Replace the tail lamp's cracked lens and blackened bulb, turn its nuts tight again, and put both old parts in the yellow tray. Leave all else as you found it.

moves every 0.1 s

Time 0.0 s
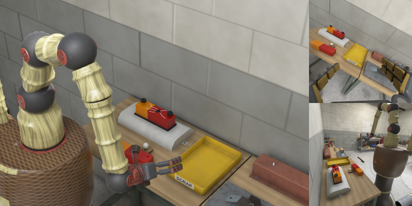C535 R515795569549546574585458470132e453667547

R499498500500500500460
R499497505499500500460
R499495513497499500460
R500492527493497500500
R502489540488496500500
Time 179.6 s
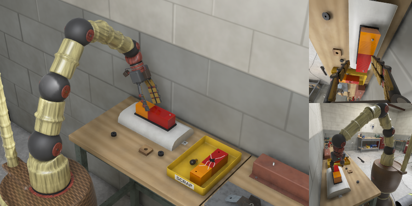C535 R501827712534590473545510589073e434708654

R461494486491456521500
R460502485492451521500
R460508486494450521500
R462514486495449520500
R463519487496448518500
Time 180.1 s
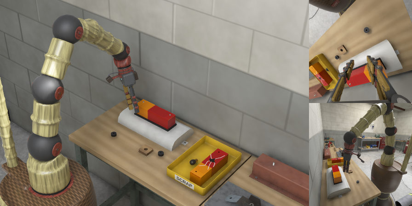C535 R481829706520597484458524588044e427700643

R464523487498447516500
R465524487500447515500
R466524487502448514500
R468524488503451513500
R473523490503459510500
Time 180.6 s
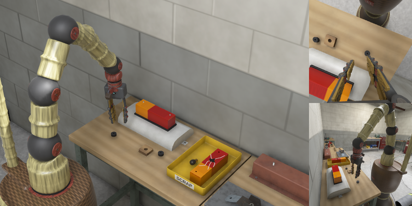C535 R464842700506600495402506517044e425698638

R480520493503469506500
R489515496503482504500
R495510496502492502500
hold
R500500498
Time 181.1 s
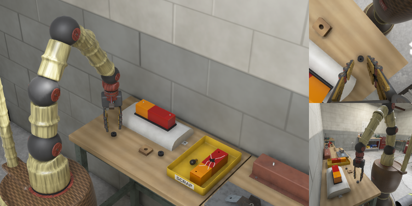C535 R458850698500600500401500487044e426699640

R500498499500500500500
hold
hold
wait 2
R500503499
R500508499
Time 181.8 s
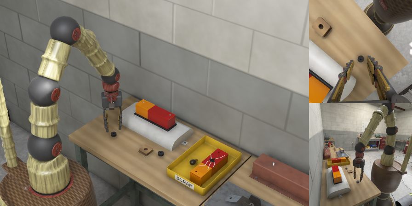C535 R458851698500600500401500487044e426700640

R499515499
R499519499
R499518498
R500512498
R500504498e507502511
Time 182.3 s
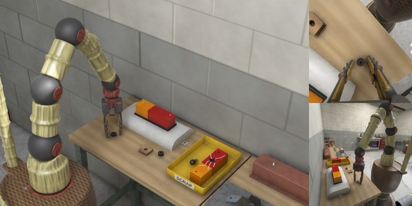C535 R458859698500600500401500487044e429704645

Re505501507
R500499499
R500499499500500500460
R500499499500500500460
R500498499500500500460
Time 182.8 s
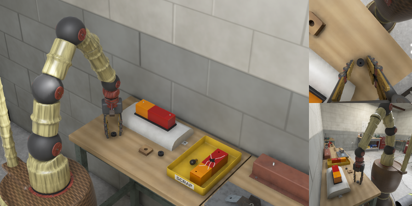C535 R458859698500600499401500487044e430703647

hold
R500498499500500500460
hold
hold
hold
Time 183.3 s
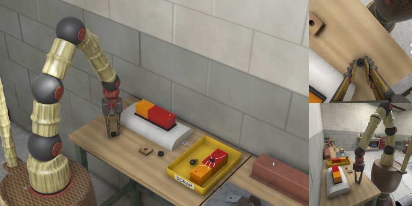C535 R458859698500600499401500487024e430703647

hold
hold
hold
hold
R500493499500494500500
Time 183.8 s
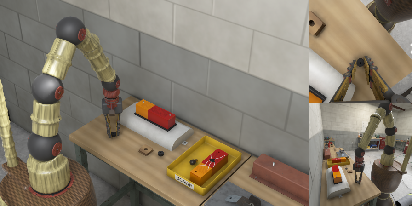C535 R458859698500600499401500486024e430703647

R500487499500486500500
R504476502501475500500
R509468506501465500500
R517459513500456501500
R523455519499451501500
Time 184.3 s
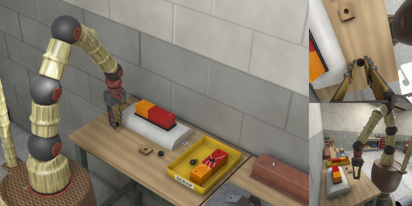C535 R463844702500600500424500435024e427699641

R529453526500449500500
R533456528500449500500
R537463530500448500500
R540471533501449500500
R541483535501451500500
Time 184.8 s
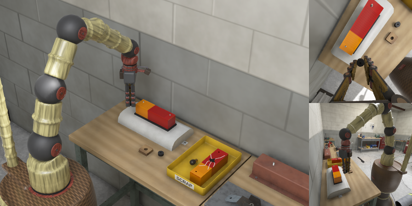C535 R481826718500600500504500400024e431699643

R540493533501455500500
R532502526501465500500
R522504518501476499500
R511505508501487499500
R503503502501494499500
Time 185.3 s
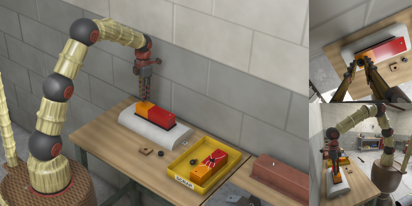C535 R493827728500600500549500413024e440707652

R500502499
hold
hold
hold
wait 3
R500500498
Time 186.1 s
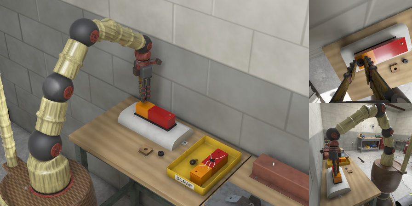C535 R493828729500600500550500413024e440707653

R499502498
R499505498
R499505499
R500505499
R500503499500504500500
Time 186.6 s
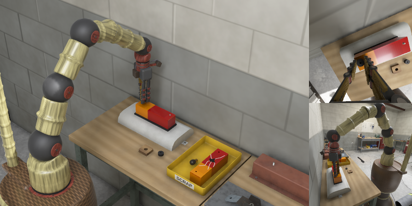C535 R493830728500600500550500413024e441708653

R500502499500521500500
R500502499500540500500
R500502499500550500500
R500502499500553500500
R501502498500553500500
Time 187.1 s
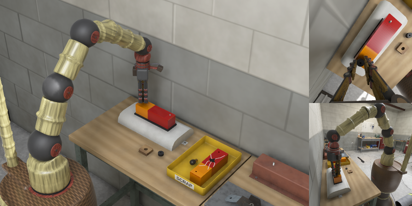C535 R493830729500600500488500401024e441709654

R501502498500550500500
R501502498500533500500
hold
hold
hold
R500498498
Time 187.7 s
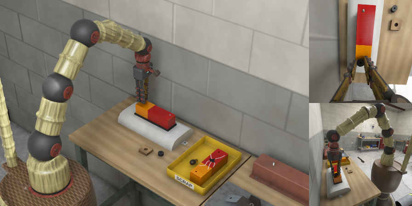C535 R493830729500600500444500417024e441709654

R500495498
hold
hold
R501495498500524499500
R501495498499548499500
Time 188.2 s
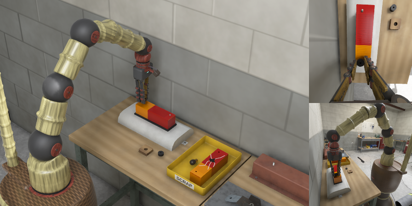C535 R493830729500600500436500423024e441708653

R501495498499560500500
R501495498500561500500
R501496498500561499500
R501496498499561500500
R500496498499561500500
